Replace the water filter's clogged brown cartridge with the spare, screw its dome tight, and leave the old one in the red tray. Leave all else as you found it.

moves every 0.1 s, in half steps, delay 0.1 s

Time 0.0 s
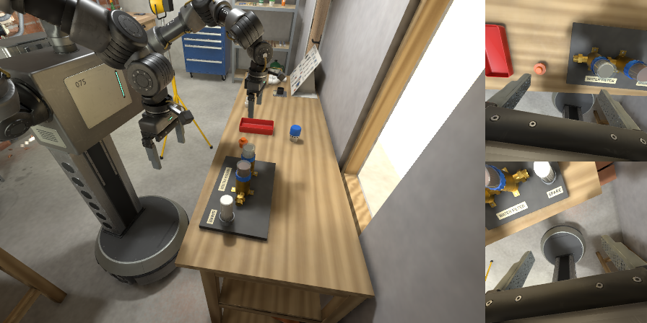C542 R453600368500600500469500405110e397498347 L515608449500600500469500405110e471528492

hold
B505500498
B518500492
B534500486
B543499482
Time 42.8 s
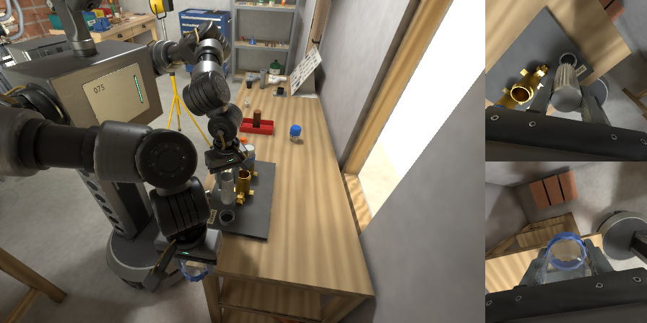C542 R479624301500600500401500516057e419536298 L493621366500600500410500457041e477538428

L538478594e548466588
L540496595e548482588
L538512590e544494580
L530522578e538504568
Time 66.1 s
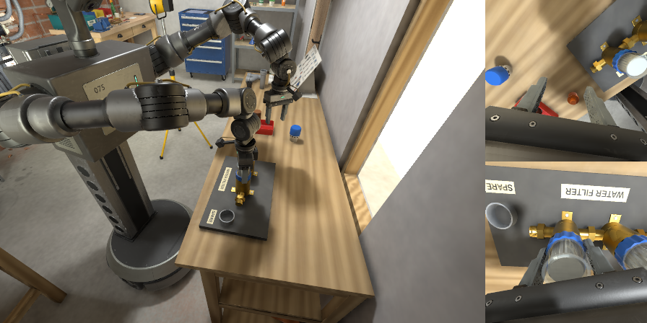C542 R505648395500600500510500599058e458561360 L537620449500600500410500457062e497533494

R500500500500608500500e499494502
R500500500500610500500e499494502
R500500500500610500500e499498497
R500500500500608500500e499500497
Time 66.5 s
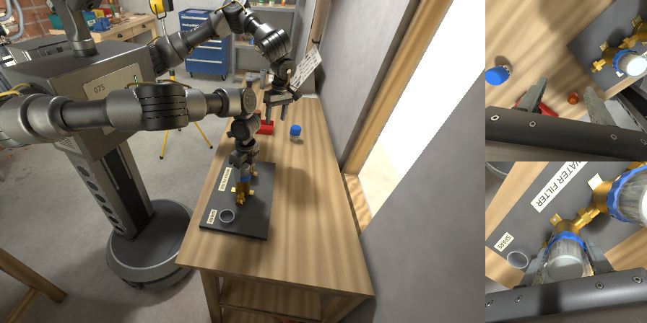C542 R505648395500600500578500562058e458560360 L537620449500600500410500457062e497533494

R500500500500608500500e499500497
R500500500500608500500e500504496
R500500500500608500500e499498497
R500500500501608498500e499496497
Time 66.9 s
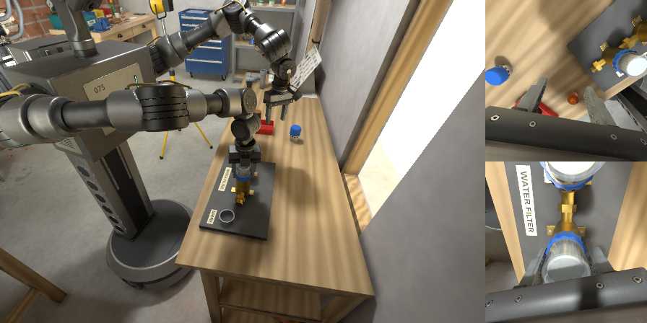C542 R505648395500600500599500488058e458561361 L537620449500600500410500457062e497533494

R500500500501608498500e500500496
R500500500501602498500e500504494
R500500500501592498500e501500498
R500500500501576498500e500500496
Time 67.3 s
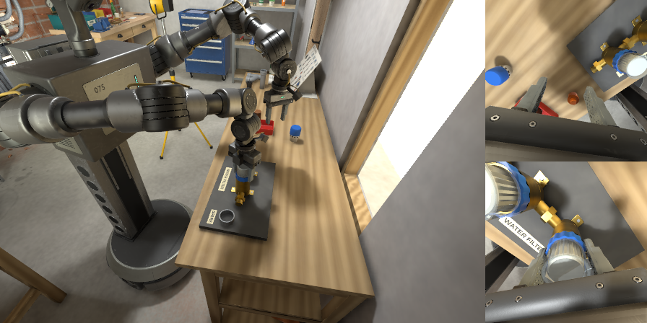C542 R505648395500600500565500424058e458561360 L537620449500600500410500457062e497533494

R500500500501564498500
R500500500500550500500e499500497
R500500500500538500500e498490504
R500500500500524500500
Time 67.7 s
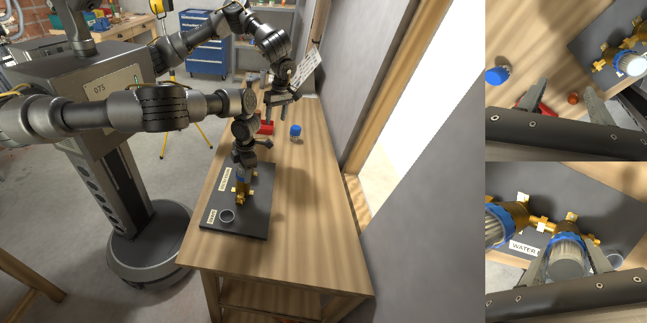C542 R505648395500600500534500406058e458560361 L537620449500600500410500457062e497533494

R500500500
hold
hold
R500500500500506500523
hold
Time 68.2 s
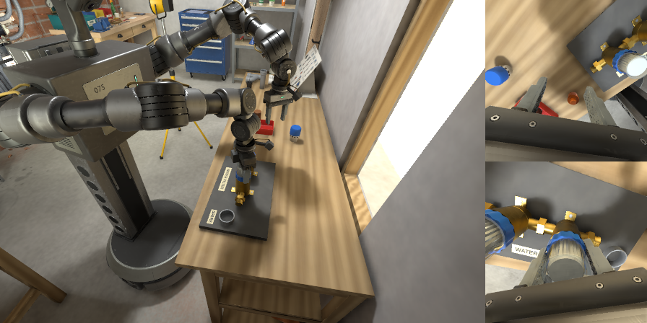C542 R505648395500600500531500405057e458560361 L537620449500600500410500457062e497533494

hold
hold
R500494500
R500486500
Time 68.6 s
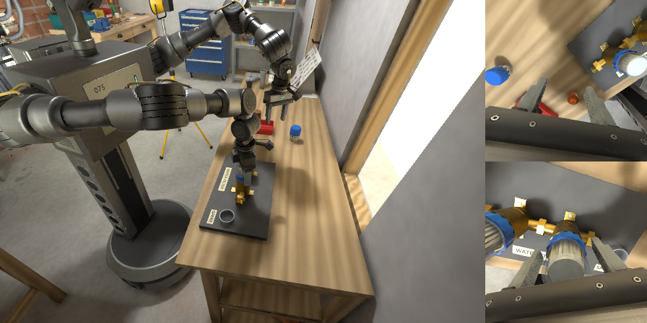C542 R505648395500600500529500404080e458560361 L537620449500600500410500457062e497533494

R500470500
R498450499
R498432499e486442503
R498420499e482430507
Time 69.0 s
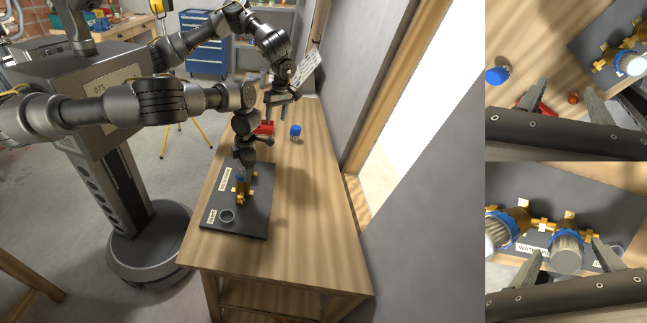C542 R505640395500600500529500404080e456553361 L537620449500600500410500457062e497533494

R491414496500498500500e478428500
R479418489e473428482
R457434473e470434453
R431456458
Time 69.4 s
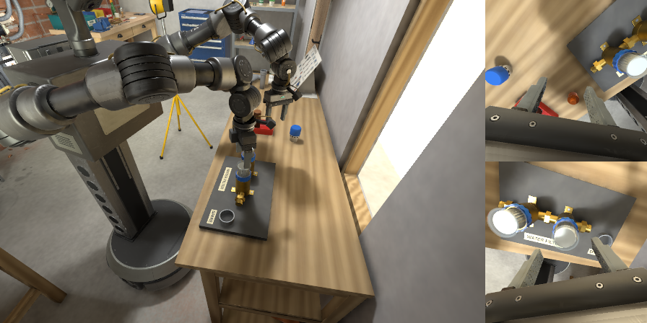C542 R503625394501600500530500404080e452541360 L537620449500600500410500457062e497533494

R417474450
R416480447500498500500
R431486458
R452490471
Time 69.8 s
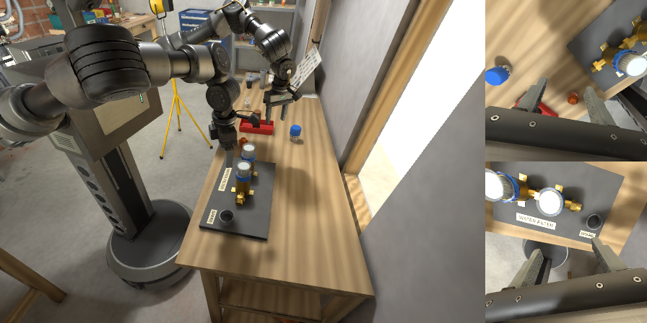C542 R486617383501600500530499405080e444532338 L537620449500600500410500457062e497533494

R473496486
R489498495
hold
hold
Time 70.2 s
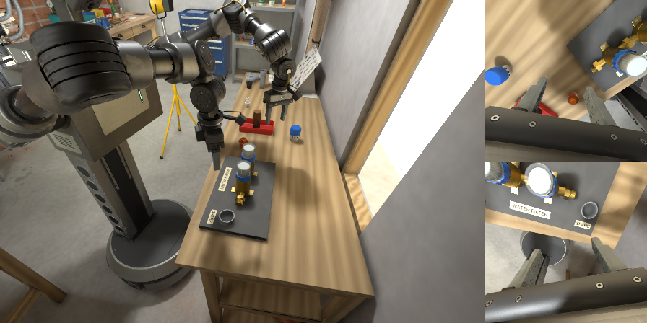C542 R481616381501600500531500405080e442531334 L537620449500600500410500457062e497533494

hold
hold
hold
hold
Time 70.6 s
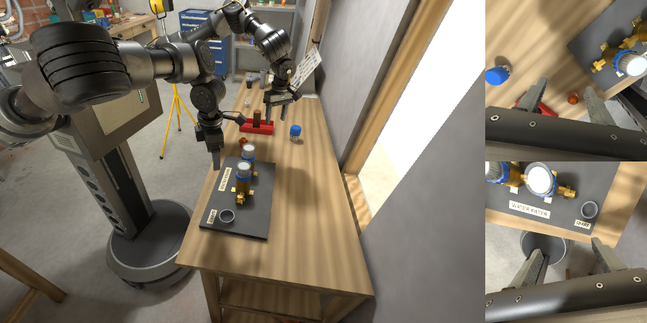C542 R481616381500600500530500405080e442531334 L537620449500600500410500457062e497533494

hold
hold
R500500500
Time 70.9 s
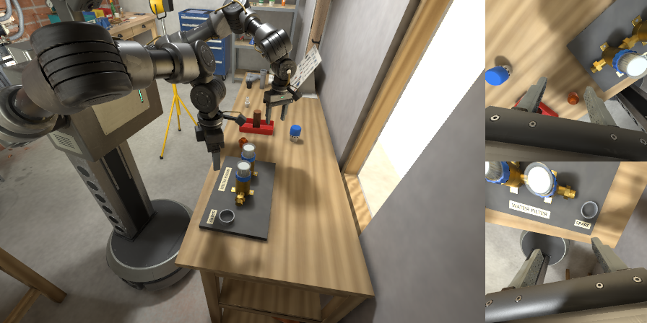C542 R481616381500600500530500405080e442531334 L537620449500600500410500457062e497533494

done
